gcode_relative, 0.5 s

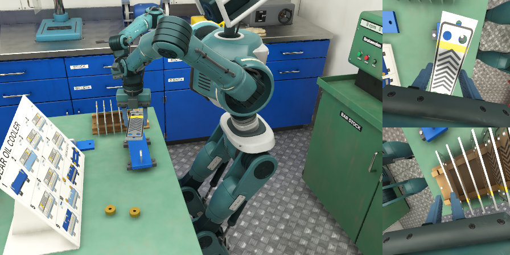R 356 -210 119, -17 22 -96, 96 -18 -21, 18. L 373 46 129, 0 0 -100, -98 19 -1, 55. Base. Camera 457 1102 750, -22 -82 -52, -97 25 2

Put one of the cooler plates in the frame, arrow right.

T1 G91 G1 X1.6 Y-15.5 Z-34.0 A-10.9 B-8.9 C10.7 S18.4
T2 G91 G1 X-3.3 Y7.3 Z-34.0 A0.0 B-0.1 C8.8 S49.4
